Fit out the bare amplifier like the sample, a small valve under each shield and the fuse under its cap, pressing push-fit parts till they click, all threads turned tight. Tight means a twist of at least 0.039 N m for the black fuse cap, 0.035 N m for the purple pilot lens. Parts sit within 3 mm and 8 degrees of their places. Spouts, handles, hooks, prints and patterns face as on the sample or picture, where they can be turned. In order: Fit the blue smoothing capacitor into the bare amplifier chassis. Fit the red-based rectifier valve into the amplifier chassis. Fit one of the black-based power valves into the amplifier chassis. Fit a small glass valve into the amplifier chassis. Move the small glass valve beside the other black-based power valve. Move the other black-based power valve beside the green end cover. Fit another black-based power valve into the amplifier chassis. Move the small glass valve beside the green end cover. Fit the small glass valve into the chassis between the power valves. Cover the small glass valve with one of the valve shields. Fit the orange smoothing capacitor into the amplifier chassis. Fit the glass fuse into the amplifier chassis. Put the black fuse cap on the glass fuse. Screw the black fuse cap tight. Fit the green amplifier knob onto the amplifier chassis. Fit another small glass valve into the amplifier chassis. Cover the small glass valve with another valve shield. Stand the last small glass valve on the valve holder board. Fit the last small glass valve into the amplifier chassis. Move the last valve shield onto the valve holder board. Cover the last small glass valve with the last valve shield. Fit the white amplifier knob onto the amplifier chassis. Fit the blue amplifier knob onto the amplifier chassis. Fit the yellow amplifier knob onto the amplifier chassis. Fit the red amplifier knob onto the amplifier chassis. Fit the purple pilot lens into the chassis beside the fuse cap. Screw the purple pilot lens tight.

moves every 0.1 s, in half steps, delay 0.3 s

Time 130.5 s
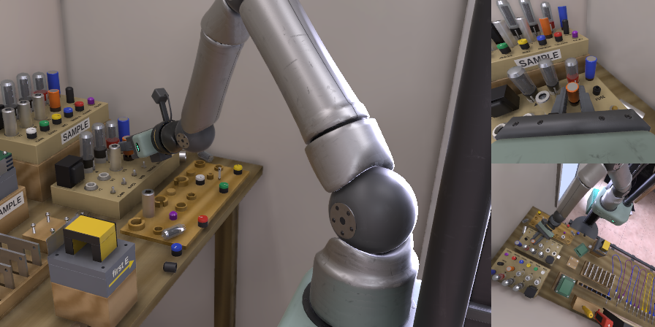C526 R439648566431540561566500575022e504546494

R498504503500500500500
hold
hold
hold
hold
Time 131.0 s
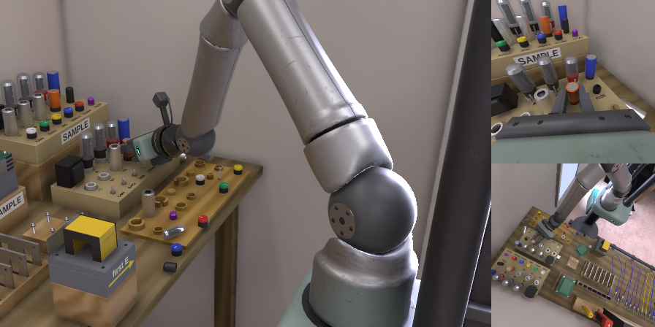C526 R439649566431539561566500575022e503547494

R499502502
hold
R499502502500500500510
hold
R500500500
hold
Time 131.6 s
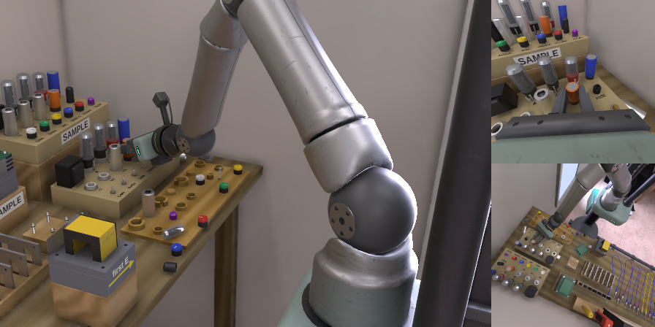C526 R439649566431539561566500575032e503547494

R500496500
R500488500
R500474500
R500454500
R507440500497502498500
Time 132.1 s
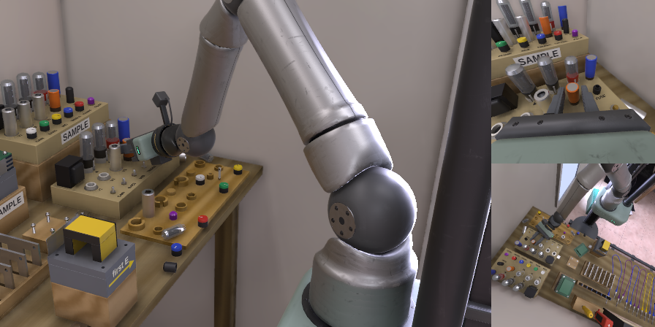C526 R439648566431539561566500575032e503547494

R525442497487504491500
R547456494474508485500
R575480491459516478500
R593500489451520473491
R589508491458520473500
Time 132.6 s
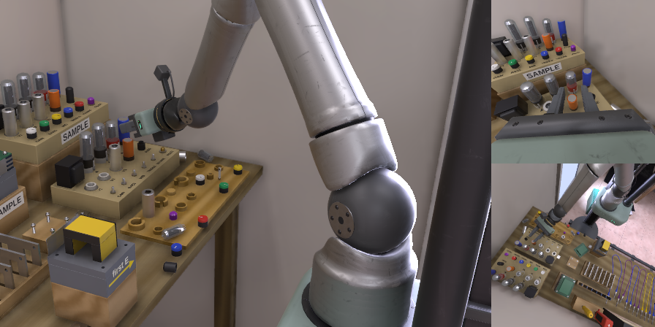C526 R444634565436549559569503573032e513534485

R577508495466520476500
R569510492467520477500
R587524490462524473500
R602546485457528467500
R598562485460528467500
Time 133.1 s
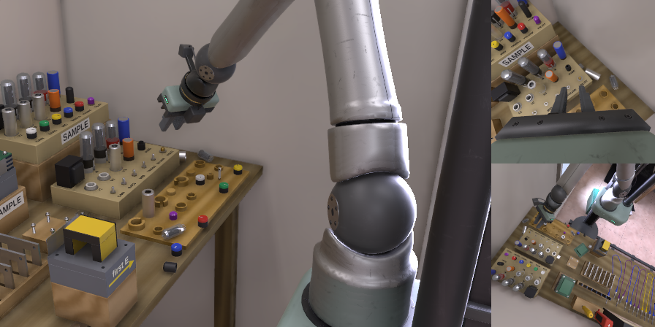C526 R467635563461581544583510555023e537529487

R578568486469524471500
R549556491480514480500
R524538496489506491500
R508520498
hold
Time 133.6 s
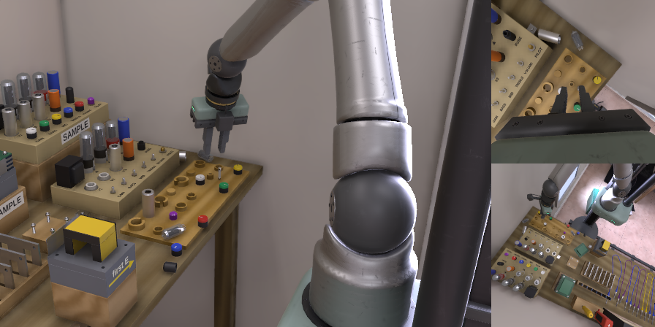C526 R489650559492597521594501533023e540535495

hold
hold
R502508501
R502518501
R500522500
R500522500
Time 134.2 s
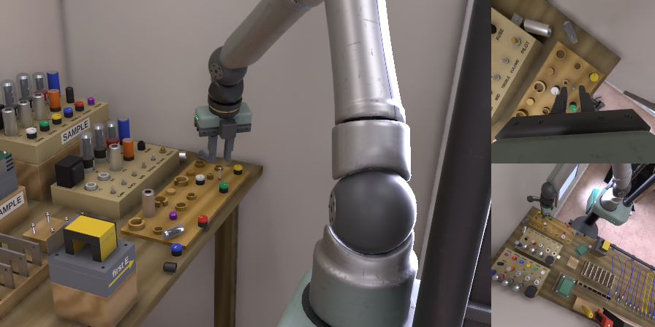C526 R490652559493598519595500532023e539536496

R500518500
R500512500
hold
R500502500501502498478
hold
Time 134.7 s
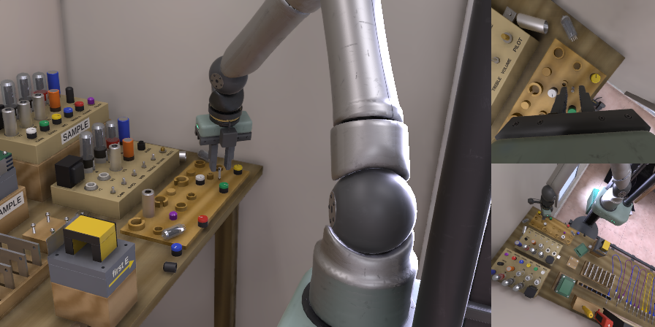C526 R490658559493598519595500532023e538538499

R500500500500500500500
hold
R500498500
R494488501
R488474504
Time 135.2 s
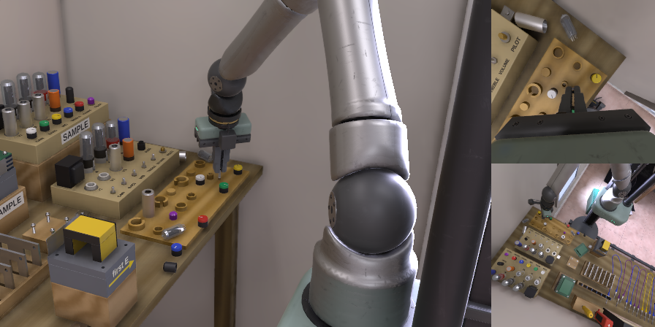C526 R490658559494598520595500531004e537538499

R467454514
R443438525
R418440535
R400456540e457530527
R393476545e446546536
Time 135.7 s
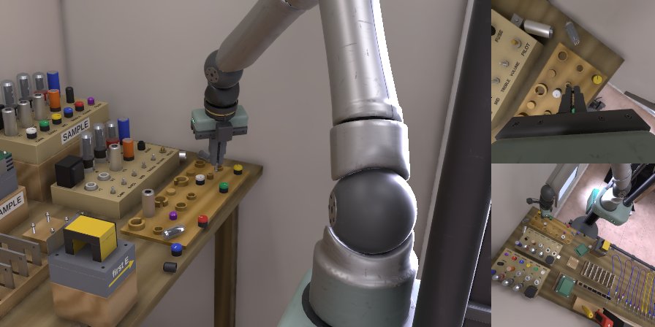C526 R485651562494598520595500531004e536537497

R394492546e437558535
R399500542
R409500539
R431500529
R459500519
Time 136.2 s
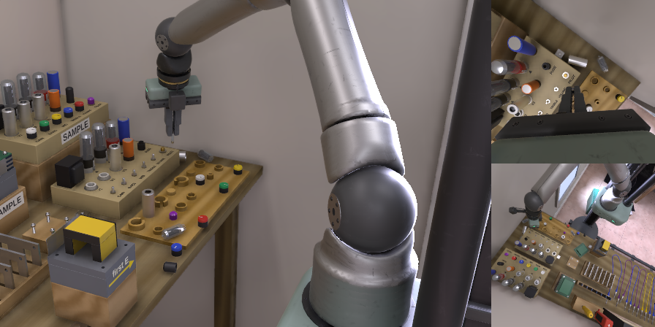C526 R458642573494598519595499531004e520550506

R482498510
hold
hold
hold
hold
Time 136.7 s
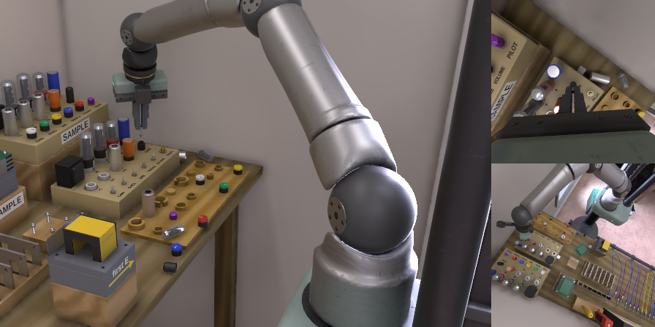C526 R444642579494598519595499532004e511558508

R502508501
R502514501
R500516500
R500512500
R500512500
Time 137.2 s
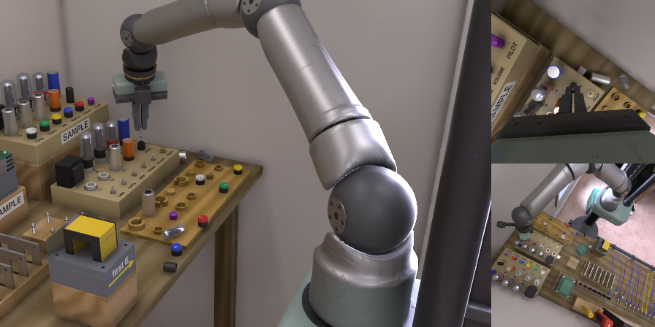C526 R445644579494598520595500531004e511559509

R500510500
R500506500
hold
hold
R500508500
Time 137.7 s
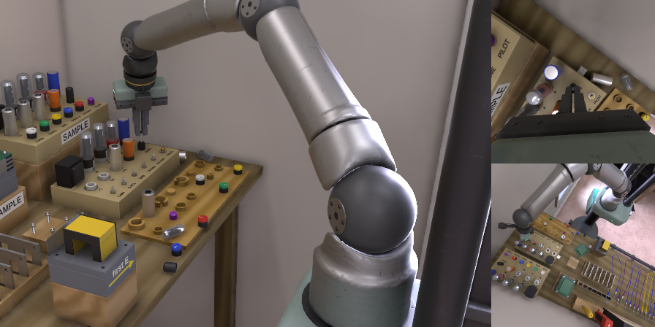C526 R445646579494598520595500532004e511560509

R500516500
R500520500
R500518500
R500510500
hold
hold
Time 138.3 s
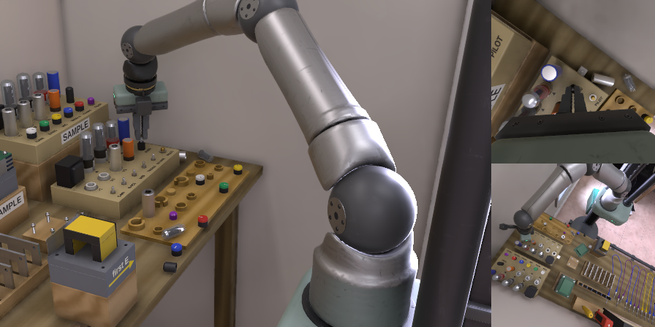C526 R445650579494598520595500532004e511561510

R500504500500500500512
R500502500
R501490498501498498500
R504474491505494496500
R511452469515486484500e501448465
R519436445524476470500
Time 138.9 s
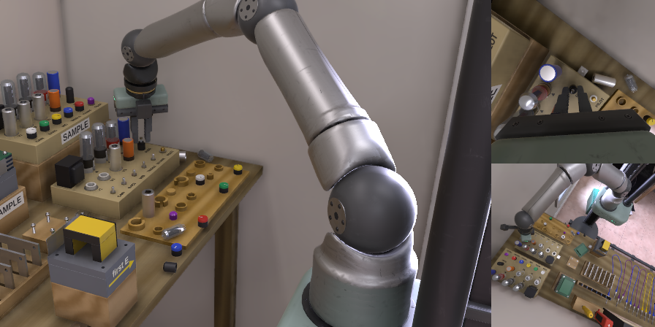C526 R445650579494598520595499532016e511561509

R524436423531466456500
R531448408535462446500
R532466399530462443500
R534480396522464443516
R532492395511468445500e477472443
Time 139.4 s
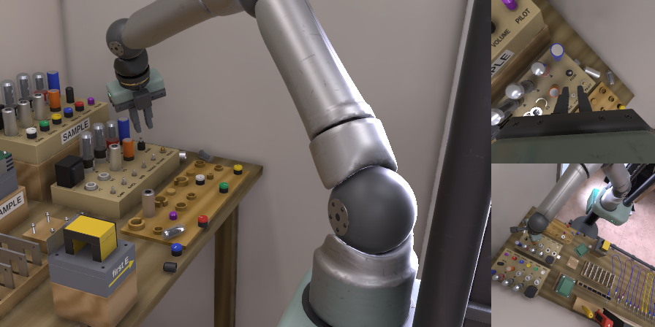C526 R449637565513591540582468548016e507542491

R532494392503474447500e482482455
R531498389491478451500e486488462
R529500385480484456500e491490470
R530502384469488463500
R530510384458492468500
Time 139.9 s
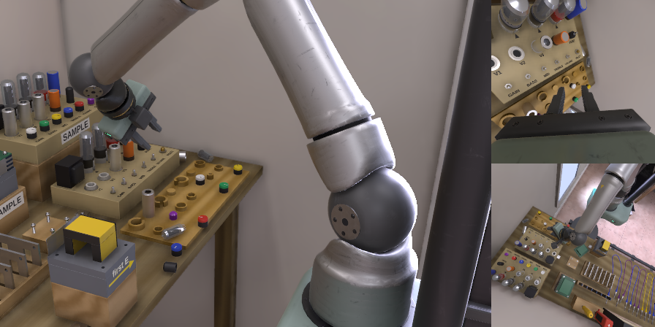C526 R458632536538572559538430561032e501533475

R530526379449498476500
R528544375441500481500
R525564376434502488500e495522537
R523578379432506494500e494534553
R520582399442506498500
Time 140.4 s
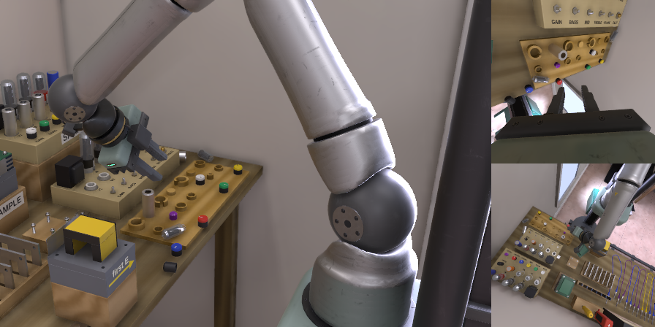C526 R466636504554576536513450586032e501532472

R514574423455506500500
R507554457473504502500
R504534483487502501500
R502516494
hold
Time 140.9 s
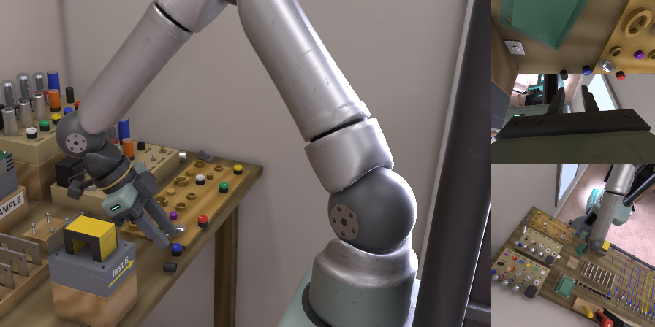C526 R471655478558582494515497599032e498541484

hold
R498510499500496500500
R498518499500494500500
R497522501
R500520500
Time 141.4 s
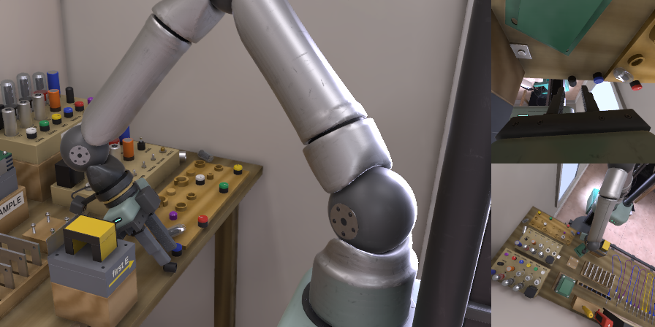C526 R471659477557582492515500599032e497543485

R500518500
R500512500
R499506502
R500502500502500501468
hold
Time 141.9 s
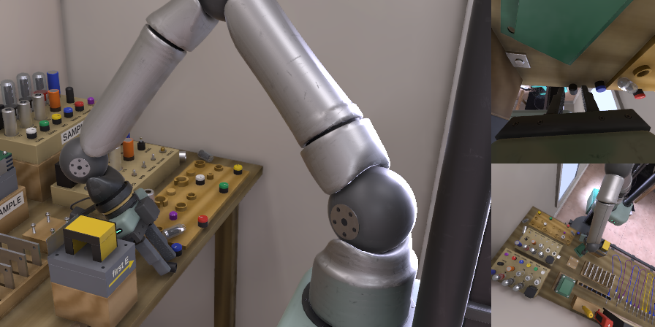C526 R471664477557582493513500599032e494546486

hold
hold
R500498500
R499490502
R497478508501500503500
R493458526511502509500
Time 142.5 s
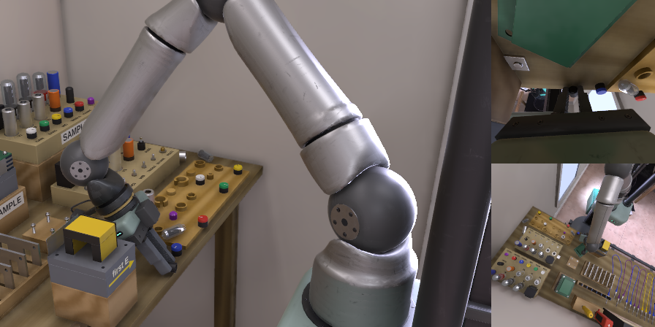C526 R471664477557582493513499599016e494546486

R489442550521504516500e546446473
R482432579531506525500e560436465
R477430602539508535500e565436454
R474438614542508539500e560444455
R473454616539506542500e549460465
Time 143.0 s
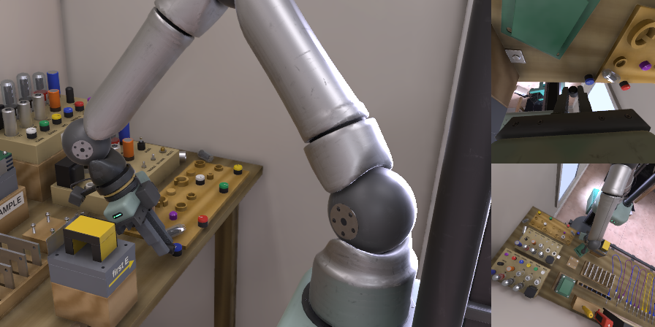C526 R469654485549587502515490598016e504535480

R471474615536506544500e537474479
R472488613530504546500
R470496614525502547500
R469500611519500548500
R470500609514496549500
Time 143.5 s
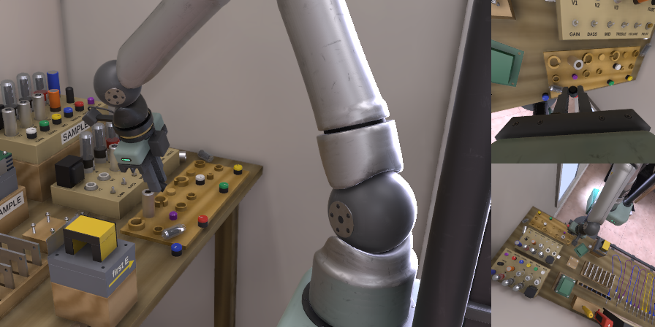C526 R462641516514593532531465588016e516525473

R468498608510492551500
R468498608505490551500
R469500604499488549500
R474500592497486546500
R479500581495486542500
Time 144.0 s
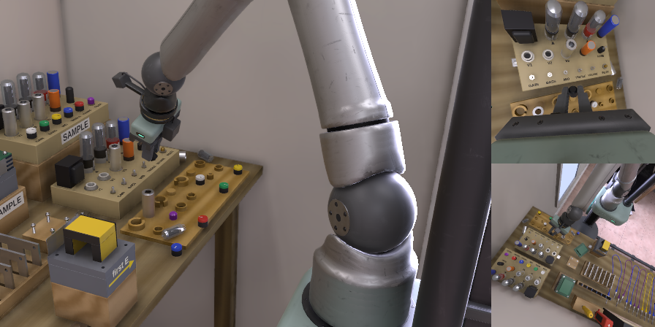C526 R454640543476586545544469584016e520527477

R478500571494486539500
R480500568494486534500e632628613
R482500562496488533500e621648597
R487504549496492528500e592638571
R494514534497494519500e554602542
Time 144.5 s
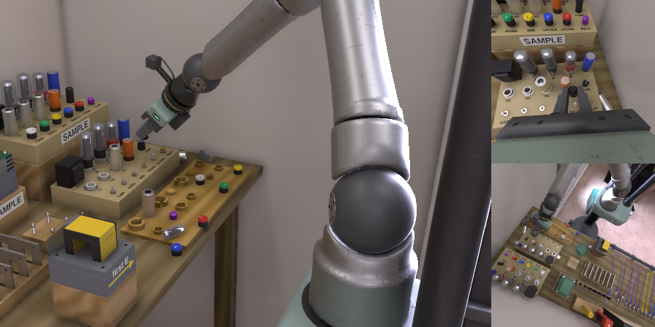C526 R447640569437569536542491590016e549551510

R496516514e523558520
Re507522507
hold
R500500500
hold
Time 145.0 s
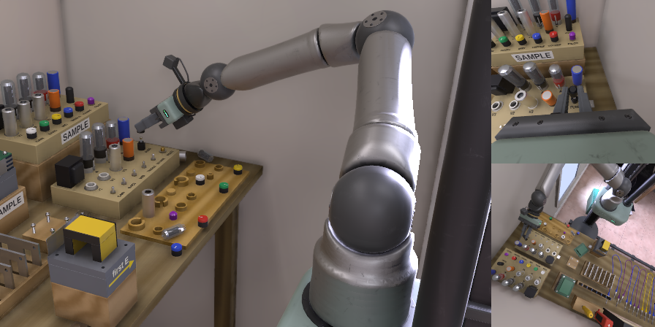C526 R445642579424557530536500593016e563574521

R500504500
R498512499498500499500
R498516499
R498514499
R500514500
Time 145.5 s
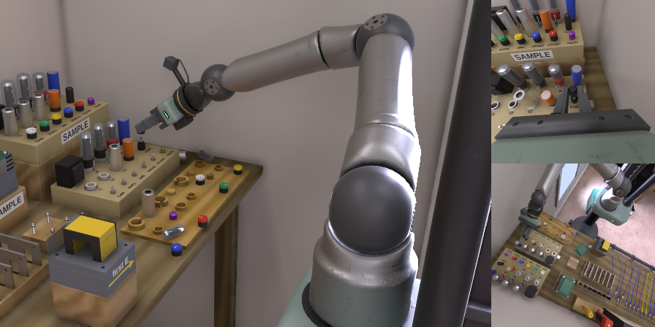C526 R445643579424558530537500593016e563574521

R500516500
R500518500
R498518499
R500514500
R498508499
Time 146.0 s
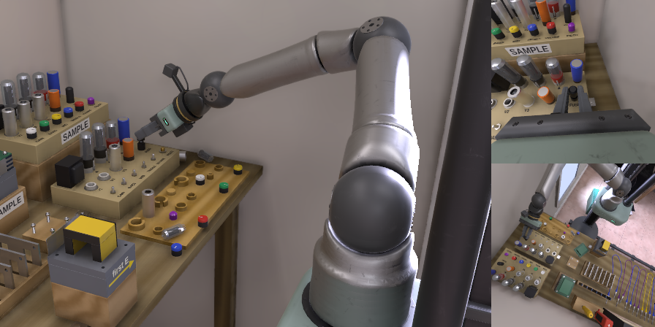C526 R444648578424558530537500593016e562576522

hold
hold
R498506499497500501510
hold
hold
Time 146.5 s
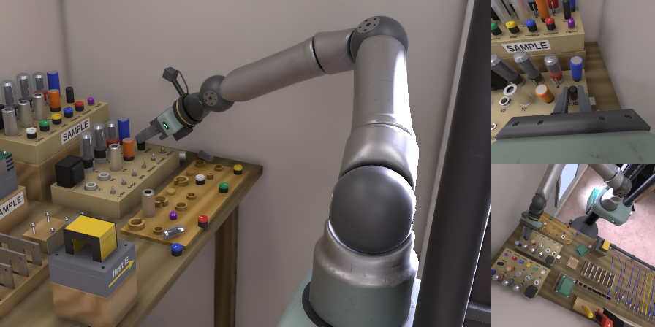C526 R444649579424558530537499593016e561576522

hold
R500498500
R500488500499498497500
R500472500501496491500
R501454503503492473500
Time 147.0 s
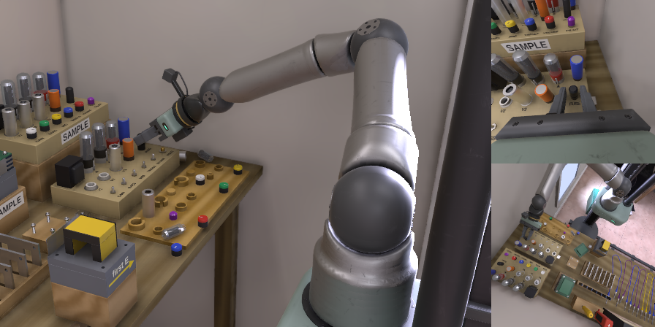C526 R444649579424558530537500593026e561577522

R497442501500486455500
R497450501497478441500
R500466500496470433500
R500484500492466431500
R501502498491466432500
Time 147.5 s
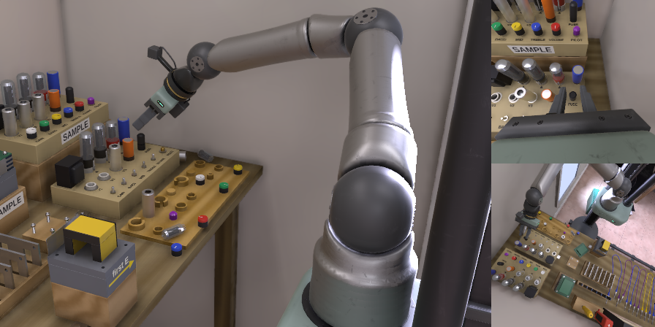C526 R444638579443579522524491597026e553571521

R501524498487468439500
R501536498488474449500
R503538499491482466500
R503530499496492483500
R502518501499498494500
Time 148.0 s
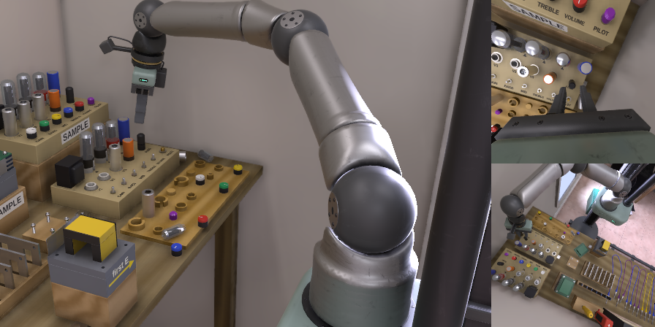C526 R445640579492600502489497599026e519576520

hold
hold
hold
R502510501
R502520501
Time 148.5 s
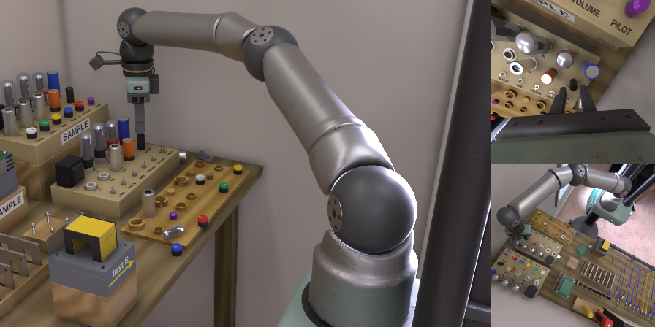C526 R445643578500600500485500599026e513580519

R501526503
R500526500
R500520500
R500514500
hold
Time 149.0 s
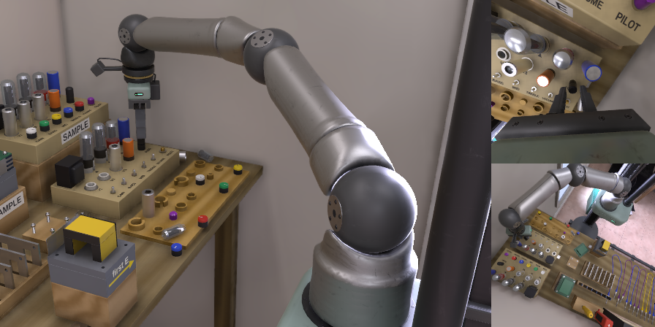C526 R445649579500600500485500599026e514582520

R500502500500500500497
hold
R500500500500500500497
hold
R500500500500500500497
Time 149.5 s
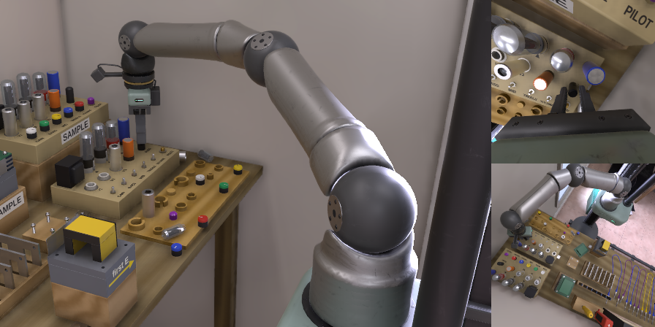C526 R445650579500600500486500599023e514583520

hold
R500500500500500500497
hold
R500500500500504500500
R500500500500526500497e498504503
R500500500500554500500
R499500502500580500500
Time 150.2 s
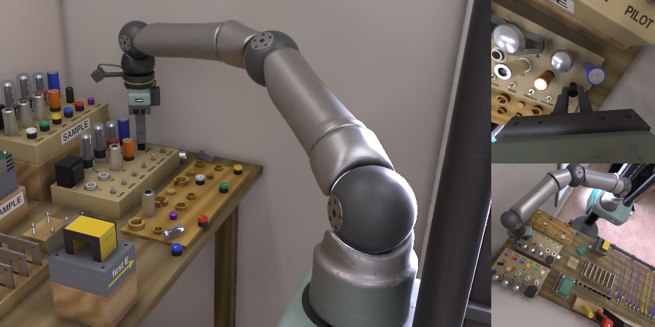C526 R445650579500600500486500599017e514583520

R499500502500596500500
R499500502500604500500e495496497
R499500502500606500500
R501500503500606500500
R501500503500608500500
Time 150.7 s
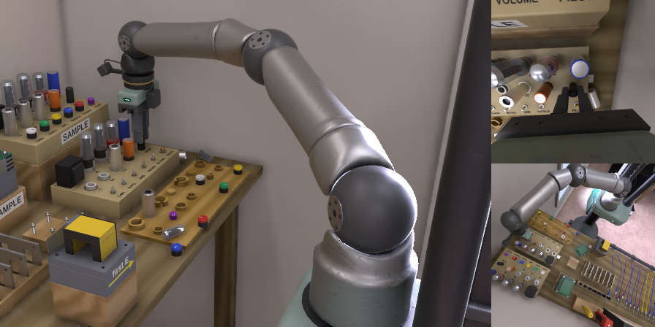C526 R445650578500600500550500586017e513582520

R501500503500606500500e495494497
R501500503500606500500
R501500503500608500500
R501500503500606500500
R501500503500606500500e495492492
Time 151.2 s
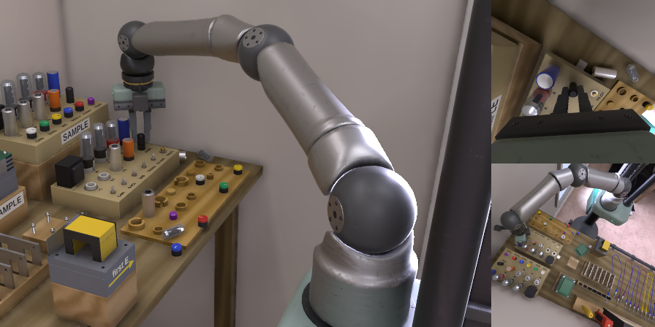C526 R445650578500600500600500503017e511579518

R501500503501606498500
R503500502500606500500
R503500502502606501500e498488496
R503500502500606500500
R503500502500604500500
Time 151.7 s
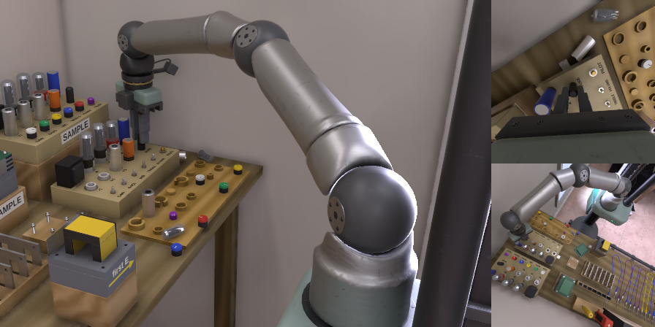C526 R445651578500600500556499417017e508577516

R502500501501590498500
R502500501501568498500e497498498
R502500501500538500500
hold
hold
